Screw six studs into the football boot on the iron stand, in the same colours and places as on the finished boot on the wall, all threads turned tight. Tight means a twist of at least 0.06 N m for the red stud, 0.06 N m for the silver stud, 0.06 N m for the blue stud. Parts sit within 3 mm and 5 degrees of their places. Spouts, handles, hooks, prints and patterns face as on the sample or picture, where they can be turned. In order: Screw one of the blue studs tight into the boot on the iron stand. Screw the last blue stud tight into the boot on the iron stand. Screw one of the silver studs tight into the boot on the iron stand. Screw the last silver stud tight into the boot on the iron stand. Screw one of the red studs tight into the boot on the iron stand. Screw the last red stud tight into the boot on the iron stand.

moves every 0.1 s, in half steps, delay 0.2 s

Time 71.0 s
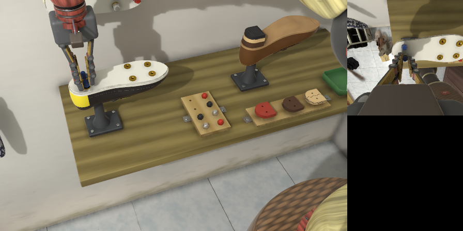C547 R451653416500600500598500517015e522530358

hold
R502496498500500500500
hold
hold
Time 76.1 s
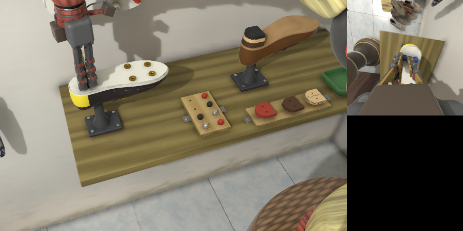C547 R452653416500600500457500590015e522530358

R502496500500618502500
R502496500500618502500
R502496500500620502500
R502496500500620502500
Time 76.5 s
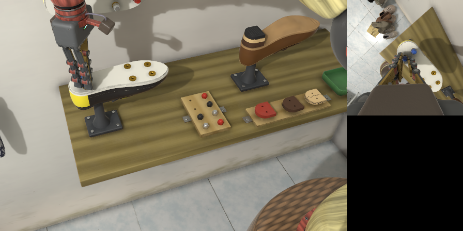C547 R452653416500600500547500588015e522530358

R502496500500614502500
R502496500500606502500
R502496500500582502500
R502496500500544502500
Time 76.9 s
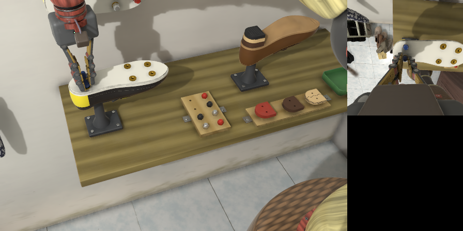C547 R452653416500600500593500536015e522530358

hold
hold
R502496500502500500510
R502496500502500500508
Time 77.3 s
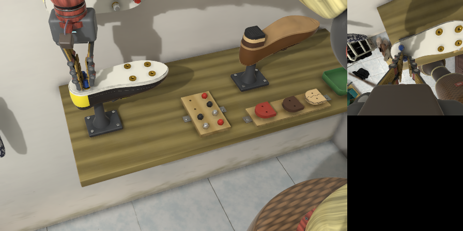C547 R451653416500600500600500508015e522530358

hold
hold
hold
hold
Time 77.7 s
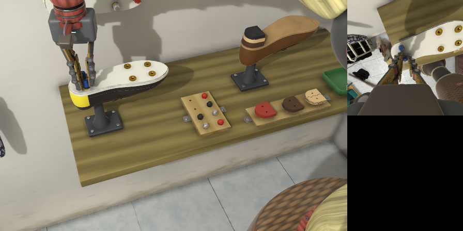C547 R451653416500600501600500508019e522530358

R504496499500496502500
R504496499500466500500
R504498499500428500500
R502498498500400500500
